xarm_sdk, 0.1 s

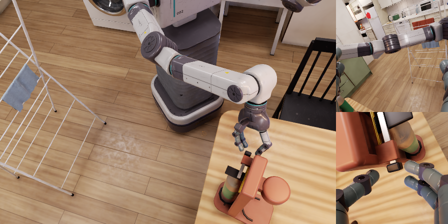R 833 -216 366, 43 -23 -87, -87 -35 -34, 33, tips 0 -26 146, 12 24 147, -12 24 147. L 443 117 597, -19 -98 -7, -90 20 -40, 126, tips 0 75 145, 12 -74 147, -12 -74 147. Camera 1017 -523 1174, -47 16 -87, 47 88 -9
right.set_servo_cartesian([833.0, -215.6, 365.9, -159.0, -20.4, -75.8])
right.set_gripper_position(225)
right.move_thumb(0.0, -26.0, 145.6)
right.move_index(11.5, 24.5, 146.8)
right.move_middle(-11.5, 24.4, 146.8)
left.set_servo_cartesian([442.7, 116.6, 596.9, -99.9, -66.3, 178.0])
left.set_gripper_position(850)
left.move_thumb(0.0, 75.2, 145.4)
left.move_index(11.5, -74.1, 146.5)
left.move_middle(-11.5, -74.1, 146.5)

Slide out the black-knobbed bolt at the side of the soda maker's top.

right.set_servo_cartesian([834.9, -219.0, 352.2, -159.0, -20.4, -75.8])
right.set_gripper_position(227)
right.move_thumb(0.0, -25.9, 145.6)
right.move_index(11.5, 24.8, 146.9)
right.move_middle(-11.5, 24.8, 146.9)
left.set_servo_cartesian([442.1, 116.8, 597.2, -99.9, -66.2, 178.0])
